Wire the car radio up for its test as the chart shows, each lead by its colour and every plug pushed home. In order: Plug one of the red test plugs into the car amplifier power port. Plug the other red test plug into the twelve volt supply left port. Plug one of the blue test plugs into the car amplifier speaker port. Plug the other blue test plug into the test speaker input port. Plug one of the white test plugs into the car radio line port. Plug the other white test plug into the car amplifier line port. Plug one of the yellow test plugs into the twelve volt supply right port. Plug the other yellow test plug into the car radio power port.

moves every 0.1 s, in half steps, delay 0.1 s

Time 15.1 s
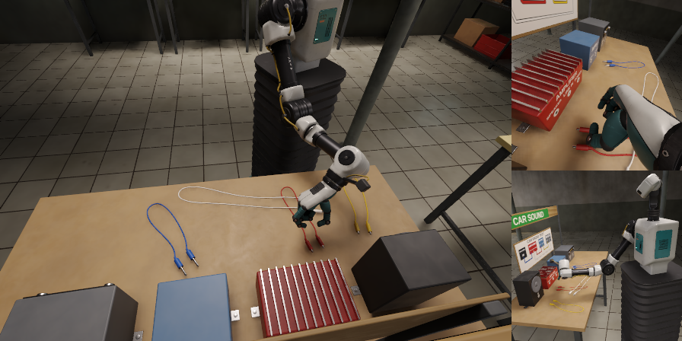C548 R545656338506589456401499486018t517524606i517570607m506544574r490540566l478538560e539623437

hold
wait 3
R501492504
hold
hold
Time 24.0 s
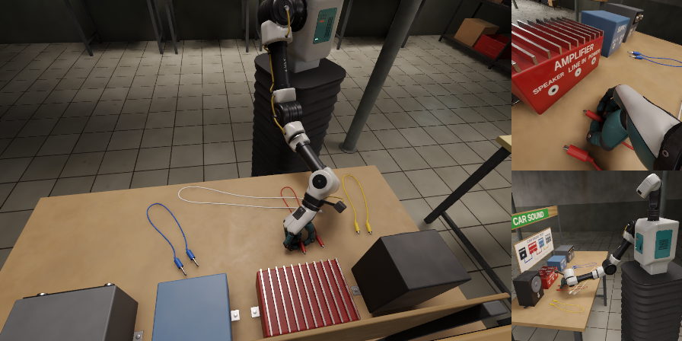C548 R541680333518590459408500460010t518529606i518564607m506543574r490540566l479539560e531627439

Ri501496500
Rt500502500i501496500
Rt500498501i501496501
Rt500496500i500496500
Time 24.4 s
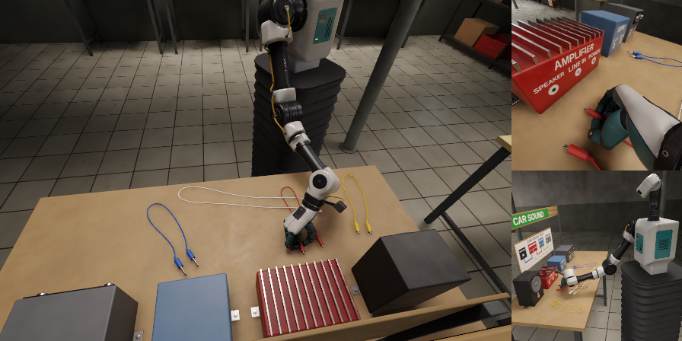C548 R541680333518590459408500460004t518533606i519559607m506543574r490540566l479539560e531627439

Ri500495500
Rt500502499i500499499
Rt500507498i500497497m500500497r500500498l500500498
R503500504t500511497i501494496r500500497
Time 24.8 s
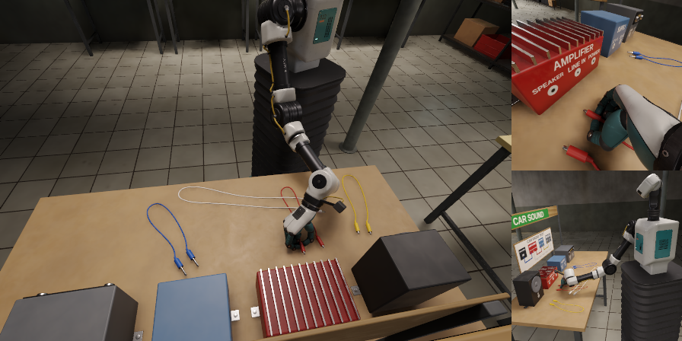C548 R541680333518590459408500460004t518531606i519556607m506543574r490540566l479539560e531627439

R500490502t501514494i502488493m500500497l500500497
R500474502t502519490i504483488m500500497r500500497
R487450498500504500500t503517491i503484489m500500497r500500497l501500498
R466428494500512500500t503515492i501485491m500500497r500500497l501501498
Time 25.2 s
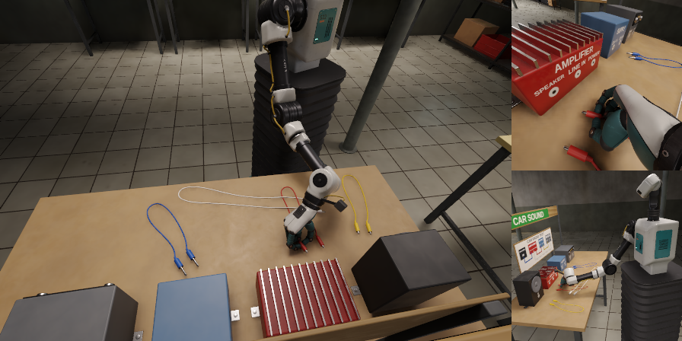C548 R541678333518590459408500461000t517535605i520556607m506543570r490540562l479540557e530627439

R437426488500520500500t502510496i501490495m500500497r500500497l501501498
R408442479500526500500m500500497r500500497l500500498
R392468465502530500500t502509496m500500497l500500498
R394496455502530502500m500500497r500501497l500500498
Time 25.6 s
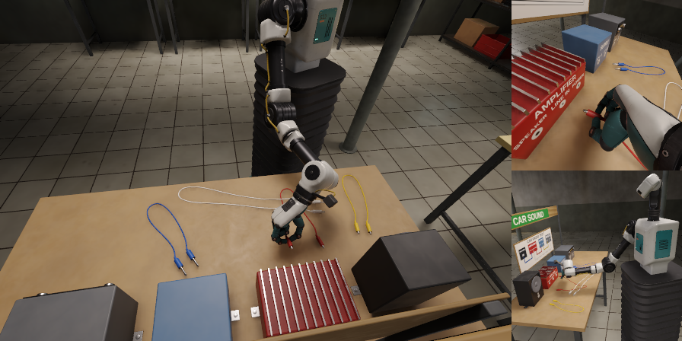C548 R525665329511590457403500475000t517535606i519556607m506543566r491540559l479540554e524626435

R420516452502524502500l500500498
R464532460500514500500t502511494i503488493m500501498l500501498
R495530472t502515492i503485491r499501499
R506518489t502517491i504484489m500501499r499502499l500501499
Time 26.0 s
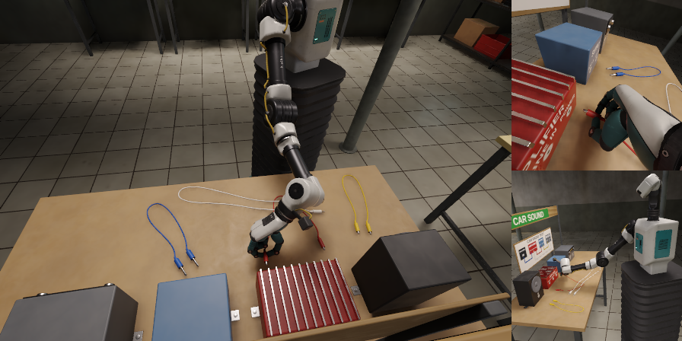C548 R511670320505590457401501489000t518535606i519556607m506544563r491541557l479541551e523616424

R506504499t502519489i504482487
Rt502516491i503485489m500501499l500501499
Rt502511495i503488493r500501499
Rt502508496i502491494
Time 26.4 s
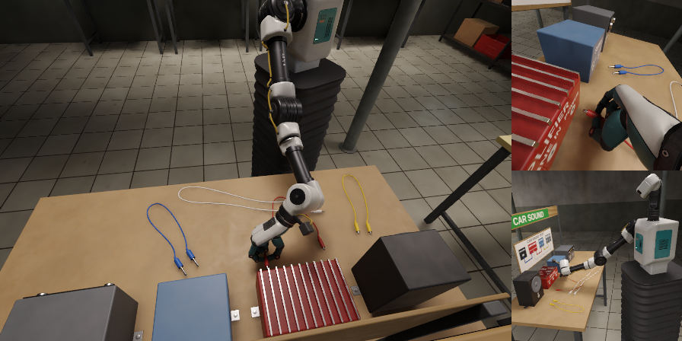C548 R512672318505590457401500489000t517535606i519556607m506545562r490543556l478542551e526612421

hold
hold
R501496504
R500496502
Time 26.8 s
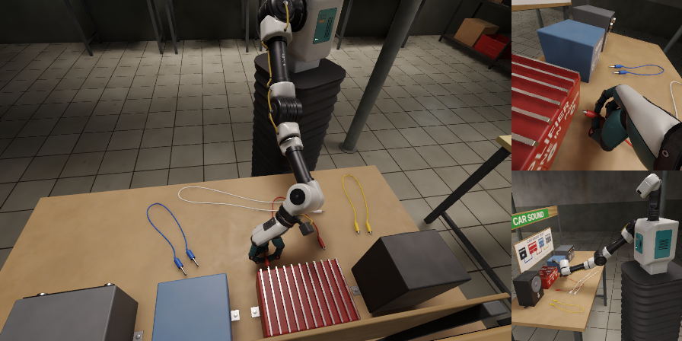C548 R512672318505590457401500489001t518535606i521556607m506545562r490543555l478542550e526612421

R503498493500496502500
R507500484500492502500
R507500482500492500500
R506498487
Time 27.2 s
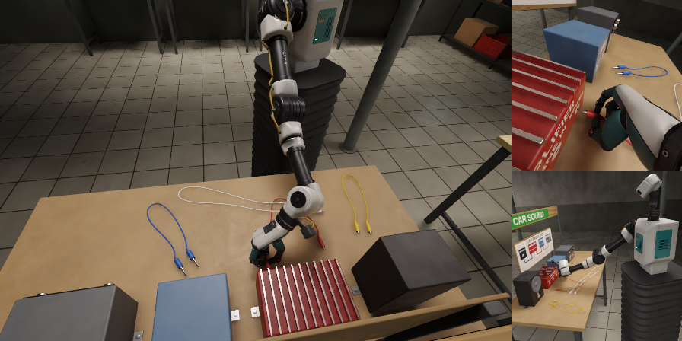C548 R513673316506590458401500486001t518535606i521556607m506545562r490543555l478542550e528609418

R502494491
R503494495e520438466
Re515450473
Rt503511494i500489493m500500501r500500501l500500501
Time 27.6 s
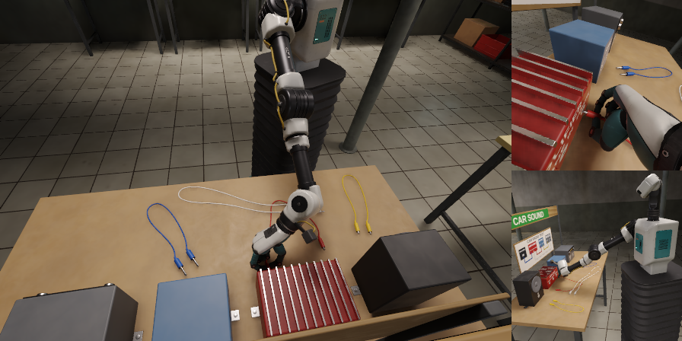C548 R513674314506590458401500485001t517535606i521555607m506545562r490543555l478542550e531600412

Rt503514493i500487492
Rt504516491i502485490
Rt503518490i504483489
Rt503520488i504482487
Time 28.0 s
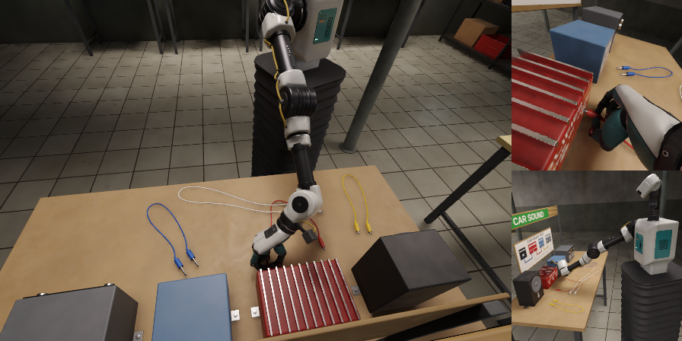C548 R514673313507590457401500485000t518535605i519556607m506545563r490543556l478542551e532596411

Rt504521487i505481486
Re493514507
R496494509
R495494519
R495494529t503520488i504481487
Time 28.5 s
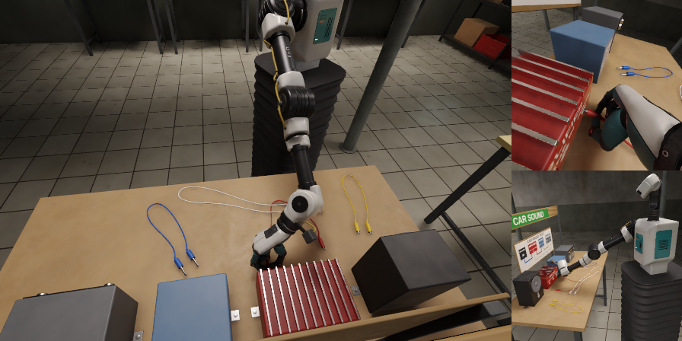C548 R514673313507590457401500485000t518535605i519556607m506545563r490543556l478542551e531601413

R498494533t503517490i504483489m500500499r500500499
R499496525t502513493i503487492r500501499l500500499
R501496514t502509496i502491495
Rt501508496
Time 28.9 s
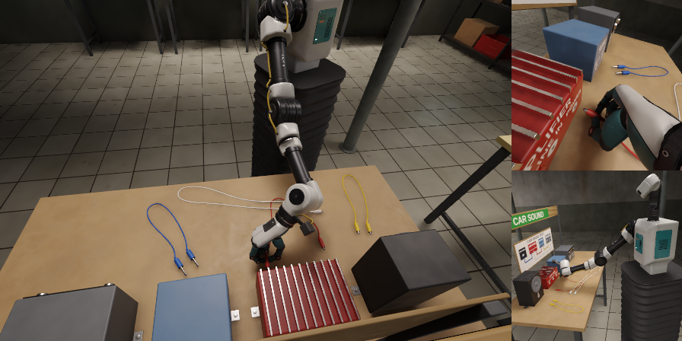C548 R513673318507590457401500485000t519535605i519556608m506545562r490543556l478542551e525613422

hold
R500496502
hold
hold
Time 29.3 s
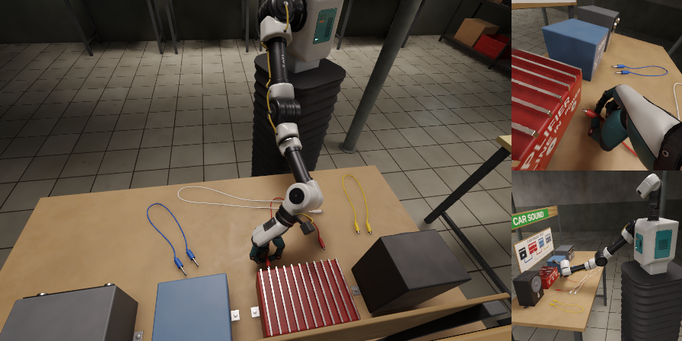C548 R513673319507590457401500485001t519535606i520556608m506545562r490544555l478542550e525614422

hold
R497496505
R491496508 B501499503
R483496515500502500500 B503498506
R473496519500504500500 B505497510
R464498525500506500500 B506496513
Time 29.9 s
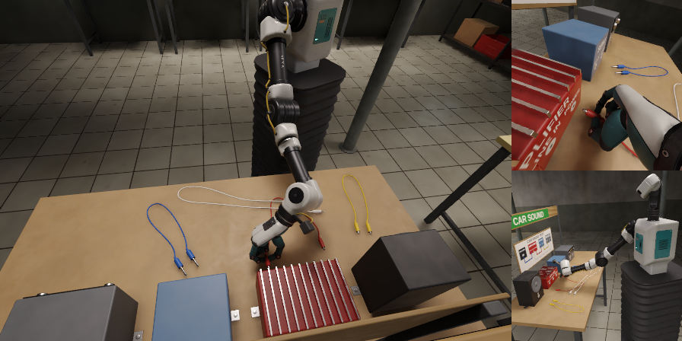C548 R513673319507590457401500484001t519535606i520556608m506545562r490544555l478542550e524615422

R458496529500506500500 B507496516
R451496536500508500500 B509495518
R447494538500508500500 B510494520
R443496540500508500500 B510494521
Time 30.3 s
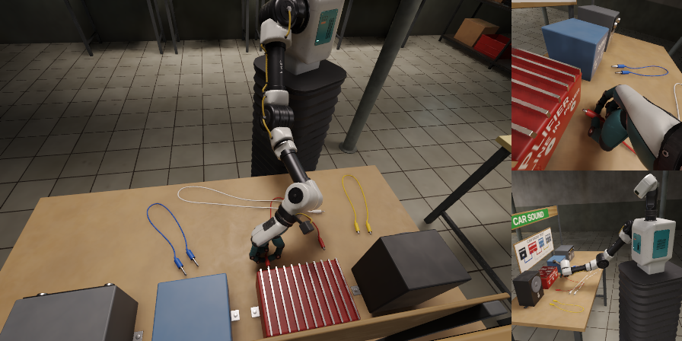C548 R513673319507590457401500484001t519535606i520556608m506545562r490544555l478542550e520621423

R440498541500508500500 B510494522
R440496544500510500500 B510494522
R443494543500510500500 B510494522
R447496540500508500500 B510494520
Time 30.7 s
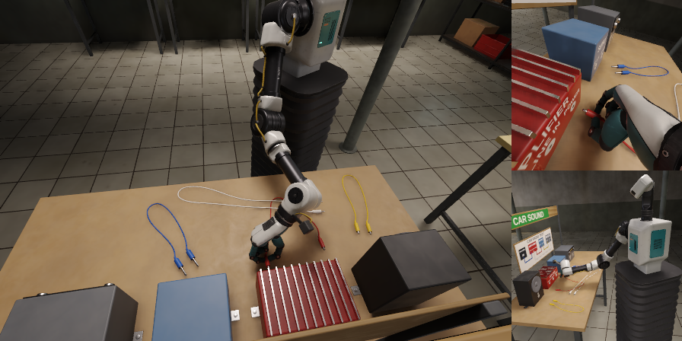C548 R513673319507590457401500484001t519535606i520556608m506545562r490544555l478542550e512625422

R452496535500508500500 B509494518
R457496530500506502500 B508495516
R465496527500506502500 B506496514
R474496520500504500500 B505498510
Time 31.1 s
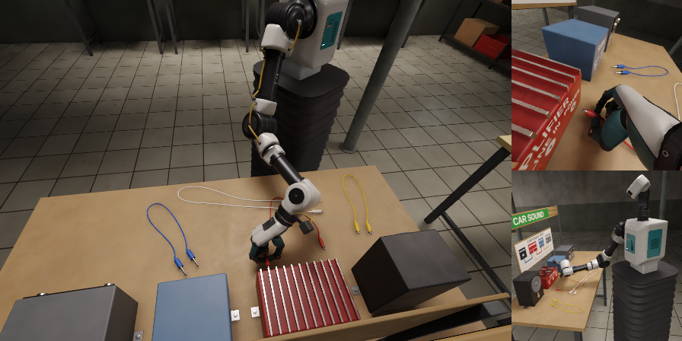C548 R513673319507590457401500484001t519535606i520556608m506545562r490544555l478542550e506626419

R482494514 B503499507
R492494508
hold
hold
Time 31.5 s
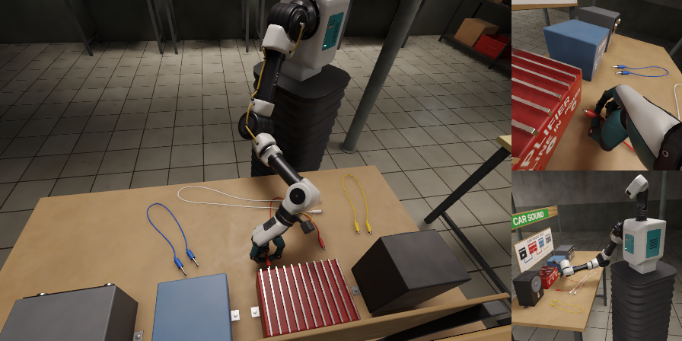C548 R513673319507590457401500484001t519535606i520556608m506545562r490544555l478542550e503626418

hold
hold
hold
R502500490500502500500
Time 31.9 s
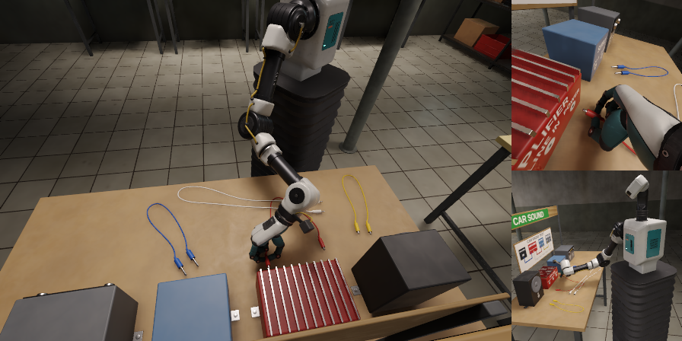C548 R513673319507590457401500484001t519535606i520556608m506545562r490544555l478542550e503626418

R502502478500504500500
R504500478
R504498484
R504496488
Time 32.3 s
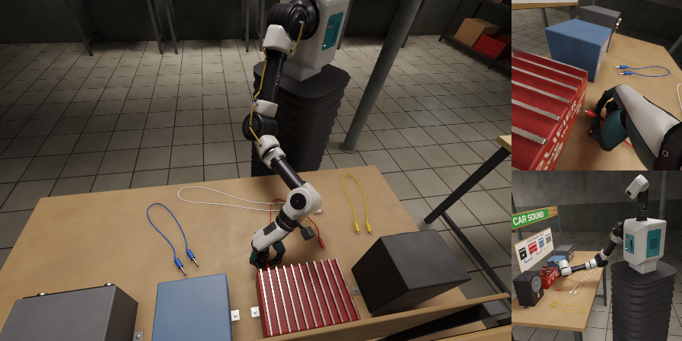C548 R513674315506590457401500485001t519535606i520556608m506545562r490544555l478542550e507625416

R502496492
R502496494
R502494496
R502492498t503510495i501489493m500500501r500499500l501500501
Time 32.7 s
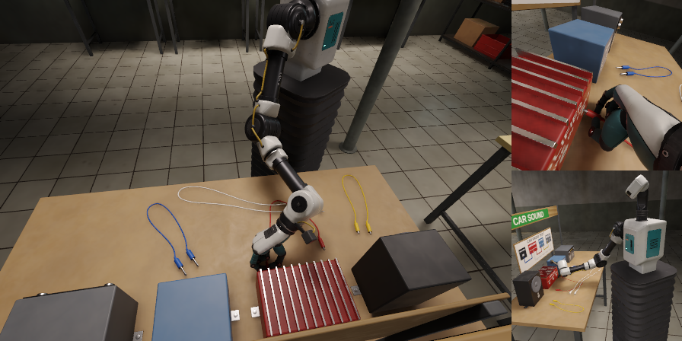C548 R513674313506590457401500485001t518535606i520556608m506545562r490544555l478542550e509625414

R502490498t503512494i501487491
R500490498t503515492i502486490
R500490496t503517491i504484489
R500488494t504519489i504482487
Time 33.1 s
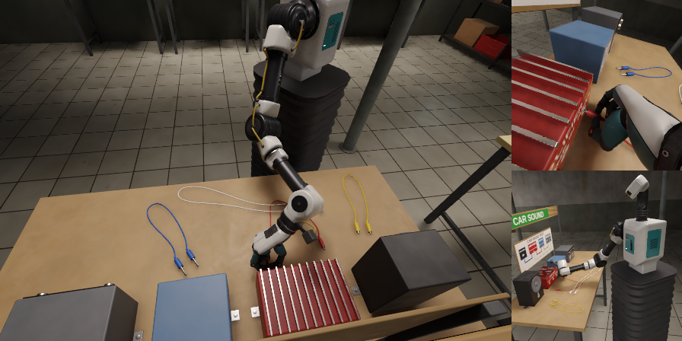C548 R513673313506590457401500485001t518535606i519555608m506545563r490543556l478542551e509625414

R502486494t504521487i504481485
hold
hold
hold
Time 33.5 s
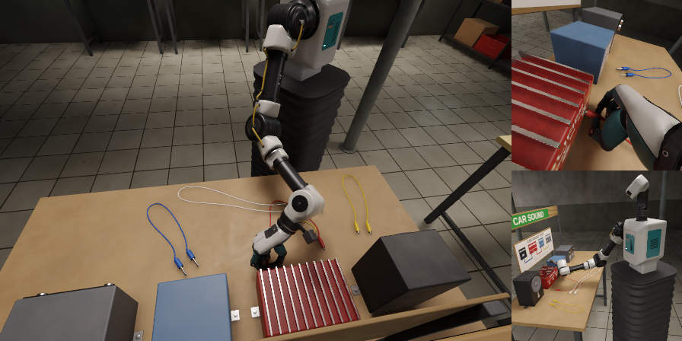C548 R514672313506590458401500485000t518535606i519555607m506545563r490543556l478542551e509624413

R502488490
R502484486
R502484484
R502486484
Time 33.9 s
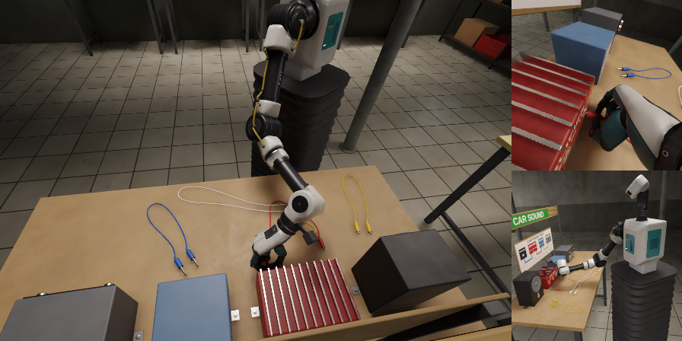C548 R513672312506591458401500485000t517535606i519556608m506545563r490543556l478542551e510624413

R504488484
R504486484
R506488486
hold
